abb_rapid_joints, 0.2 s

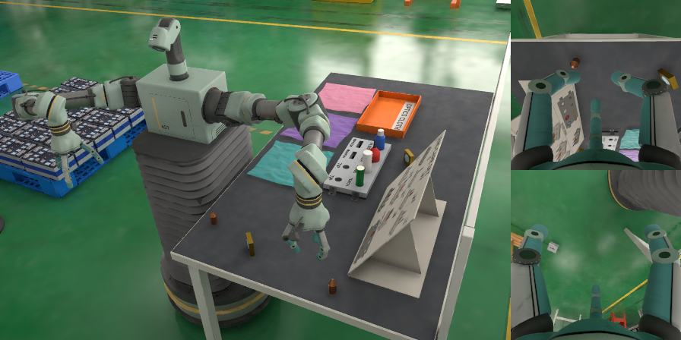R joints 98 44 -74 119 -124 133 119, 408 -196 165, 0 0 -100, 0 100 0, 142, tips 0 -82 147, 71 41 147, -71 41 147. L joints -41 114 31 60 -103 107 -111, 434 649 151, 0 0 -100, 48 -87 0, 54, tips 0 35 147, 31 -18 147, -30 -18 147. Torso joints 252. Base. Camera 1197 967 990, -70 -42 -58, -46 89 -9
T_ROB_R: MoveAbsJ [97.7,44.3,-74.4,119.5,-123.6,133.2,118.9], vmax, fine, tool0;
T_ROB_R: g_MoveTo 142.1;
T_ROB_R: Set_thumb [0.0,-81.8,146.7];
T_ROB_R: Set_index [70.7,40.8,146.7];
T_ROB_R: Set_middle [-70.7,40.8,146.7];
T_ROB_L: MoveAbsJ [-40.9,114.2,31.4,59.7,-102.8,107.4,-111.3], vmax, fine, tool0;
T_ROB_L: g_MoveTo 53.9;
T_ROB_L: Set_thumb [0.0,34.8,146.6];
T_ROB_L: Set_index [30.5,-17.6,146.6];
T_ROB_L: Set_middle [-30.0,-17.6,146.5];
Set_torso [252.0];
Set_base [0.0,0.0,0.0];

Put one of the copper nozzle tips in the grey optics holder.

T_ROB_R: MoveAbsJ [97.8,44.3,-74.3,119.7,-123.6,133.2,119.1], vmax, fine, tool0;
T_ROB_L: MoveAbsJ [-40.6,114.0,31.3,60.0,-103.0,107.5,-111.3], vmax, fine, tool0;
T_ROB_L: g_MoveTo 53.7;
T_ROB_L: Set_thumb [0.0,34.9,146.5];
T_ROB_L: Set_index [30.7,-17.6,146.5];
T_ROB_L: Set_middle [-30.1,-17.8,146.5];
Set_base [9.3,-0.1,0.0];
